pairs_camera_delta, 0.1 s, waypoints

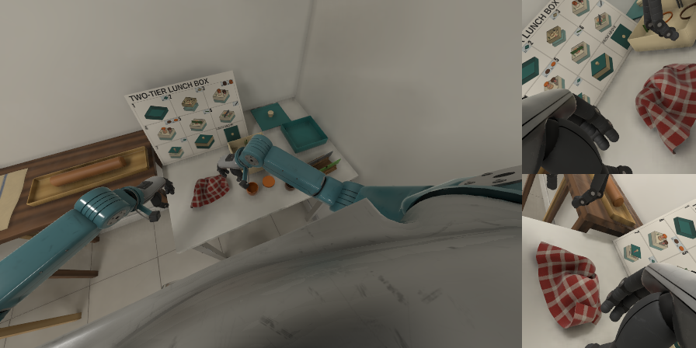R -109 8 653, 0 51 86, -90 -38 23, 40, tips 15 20 124, 21 75 125, 4 74 125. L -318 82 593, 0 51 86, -3 86 -51, 32, tips 15 -24 124, 21 -70 126, 4 -70 125. Base. Head -23 59. Camera 1429, 0 -51 -86

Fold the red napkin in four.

R: position x=-8 y=+5 z=+9 rotation rx=-0.2 ry=-7.2 rz=-12.4 grip=+1 thumb thumb_x=+0 thumb_y=+0 thumb_z=+0 index index_x=+0 index_y=+0 index_z=+0 middle middle_x=+0 middle_y=+0 middle_z=+0 | L: position x=+0 y=-1 z=+0 rotation rx=+0.2 ry=-0.2 rz=-0.3 grip=-1 thumb thumb_x=+0 thumb_y=+0 thumb_z=+0 index index_x=+0 index_y=+0 index_z=+0 middle middle_x=+0 middle_y=+0 middle_z=+0 | base forward=+0 left=+0 turn_left=+0.0
